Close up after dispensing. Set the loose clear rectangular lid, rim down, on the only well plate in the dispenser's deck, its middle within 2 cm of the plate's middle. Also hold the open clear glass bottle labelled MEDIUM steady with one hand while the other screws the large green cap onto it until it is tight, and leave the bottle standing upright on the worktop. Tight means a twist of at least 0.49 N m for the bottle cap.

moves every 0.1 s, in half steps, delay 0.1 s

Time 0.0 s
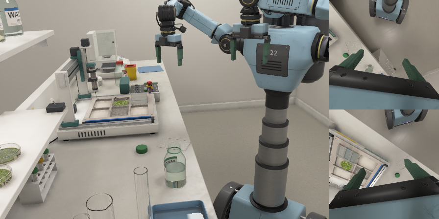C522 R499580589500600501577500436110e516523662 L571564521500600501577501436110e636523487

hold
R497500501
R493502506498500499500
R484504513496498499500
R473508520494496500500e497528525
R465514525492496499500e497538531
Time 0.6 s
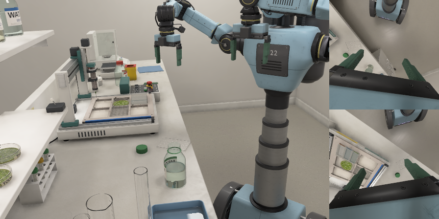C522 R498580590501600500577499436110e515525664 L571564521500600501577501436110e636523487

R461522530489494496500e495554537
R458532533489488496500e492568538
R457544531487484495500e490580533
R462556522488480493500e486594525
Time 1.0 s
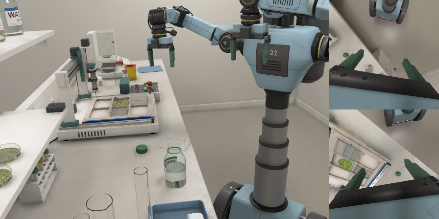C522 R489585597503600492580492441110e514537671 L571564521500600501577501436110e636523487

R469566508488476493500e482598508
R476576491488470493500e477602493
R487580472488462493500e474602478
R497580452489456496500e473598458
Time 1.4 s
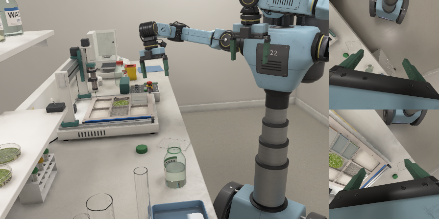C522 R482599599511598483589482458110e510558674 L571564521500600501577501436110e636523487

R506574434490452498500e472592438
R514564418491448501500e471580423
R521554410494446504500e475566414
R527542405495446507500e477550408
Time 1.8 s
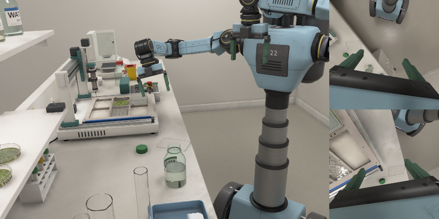C522 R483615585521596481597478494110e504578661 L571564521500600501577501436110e636523487

R531530407497448509500e480532409
R530518413498450512500e485520413
R527508422498456512500e490510419
R524504436500462511500e494504431
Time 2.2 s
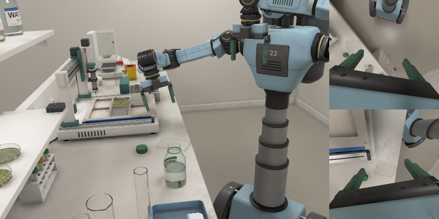C522 R489623565521597487593484534110e500586641 L571564521500600501577501436110e636523487

R519500449500470511500e495500445
R514498463499478508500e497496463
R508498479500486504500
R503498493
